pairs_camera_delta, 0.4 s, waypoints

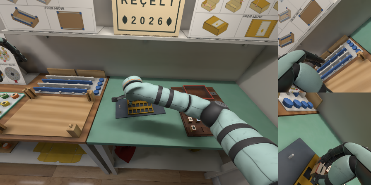R -45 44 596, -2 71 70, -11 -70 71, 19, tips 13 23 104, 20 54 106, 5 55 105. L -358 -70 313, -3 71 70, 13 70 -71, 81, tips 13 10 103, 18 -89 104, 3 -90 105. Base. Camera 509, 3 -71 -70

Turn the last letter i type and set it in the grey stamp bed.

R: position x=-4 y=+0 z=+0 rotation rx=+0.1 ry=-0.8 rz=-0.2 grip=-15 thumb thumb_x=+2 thumb_y=+17 thumb_z=-5 index index_x=-1 index_y=-9 index_z=-3 middle middle_x=-1 middle_y=-7 middle_z=-2 | L: position x=+1 y=+0 z=+0 rotation rx=+0.1 ry=-0.1 rz=+0.0 | base forward=+0 left=+0 turn_left=+0.0
